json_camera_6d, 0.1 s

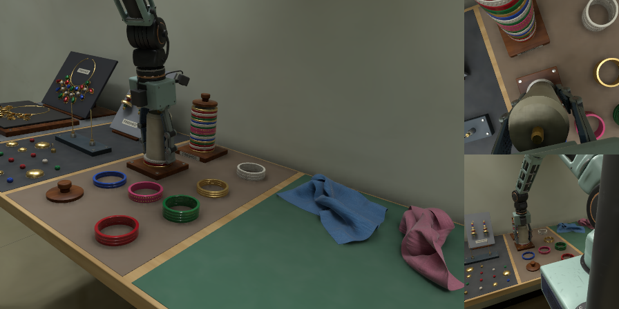R -183 -10 888, 0 90 44, 78 27 -56, 70. Base. Camera 355, 9 -94 -34
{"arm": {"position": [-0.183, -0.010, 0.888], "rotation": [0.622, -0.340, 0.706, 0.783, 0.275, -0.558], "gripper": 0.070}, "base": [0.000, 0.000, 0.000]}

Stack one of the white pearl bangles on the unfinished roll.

{"arm": {"position": [-0.183, -0.009, 0.889], "rotation": [0.622, -0.341, 0.705, 0.783, 0.275, -0.558], "gripper": 0.090}, "base": [0.000, 0.000, 0.000]}
